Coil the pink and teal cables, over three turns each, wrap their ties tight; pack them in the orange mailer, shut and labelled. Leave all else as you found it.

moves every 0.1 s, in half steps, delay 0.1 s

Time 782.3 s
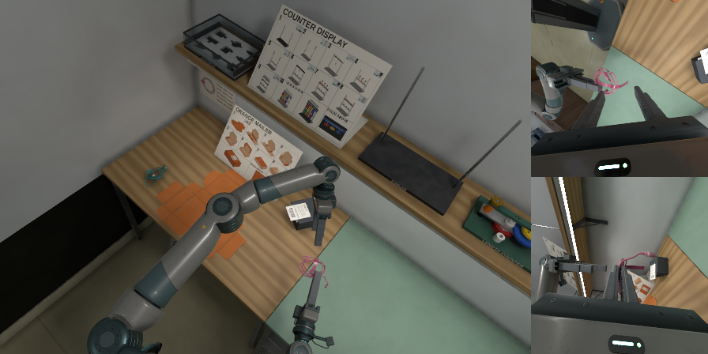C555 R578789354531500595500600500006e619792232 L575774380506590457505542590070e494728374

B500504500
B499504500
B499506500
B500506500
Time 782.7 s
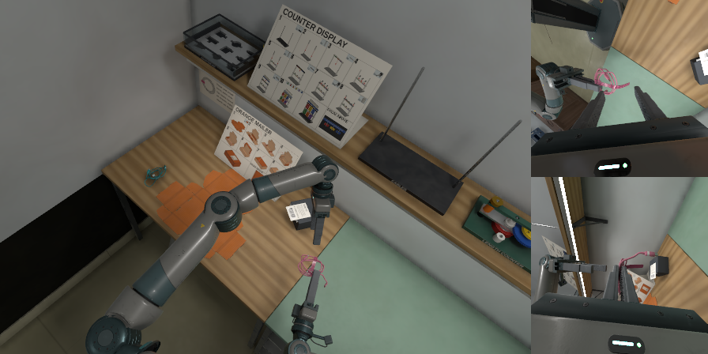C555 R576789355531500595500600500006e617792233 L574774381506590457505542590070e493728375

B500507500
L496500501 B499508500
B499509500
B500509500
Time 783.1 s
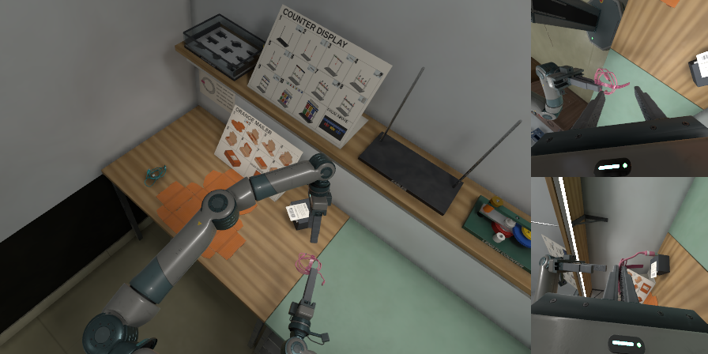C555 R574789357531500595500600500006e615792235 L571774383506590457505542590070e491728377

B500509500
B499510500
B499510500
B499511500
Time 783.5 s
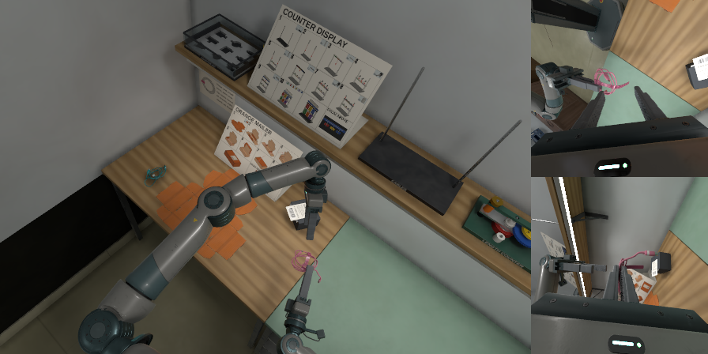C555 R571789359531500595500600500006e612792237 L568774386506590457505542590070e487728379

B499511500
B499511500
B499511501
B500511501
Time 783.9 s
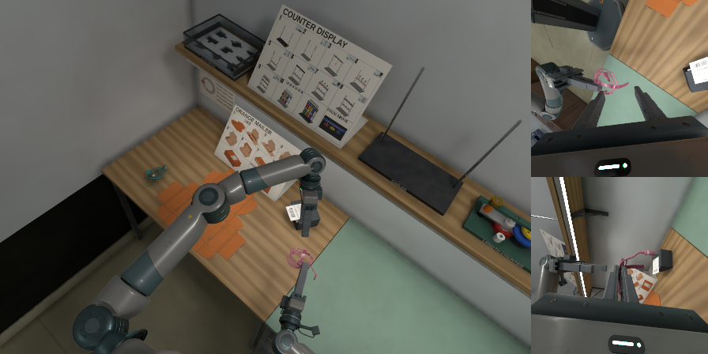C555 R567788362531500595500600500006e608792240 L564774388506590457505542590070e484728382

B500511500
B499511500
B499511500
B499510500
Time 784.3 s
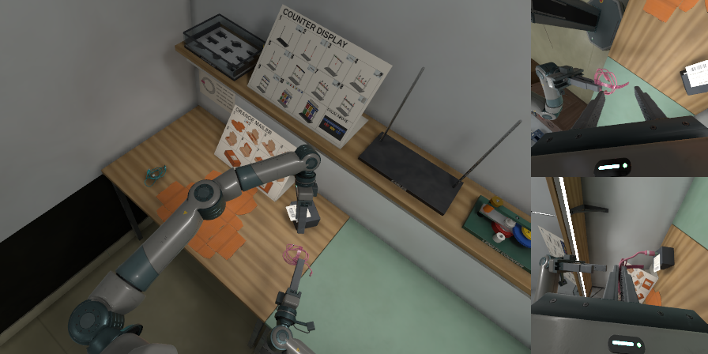C555 R563789365531500595500600500006e604792243 L560774391506590457505542590070e480728384

B499510500
B499509500
B500509500
B500508500
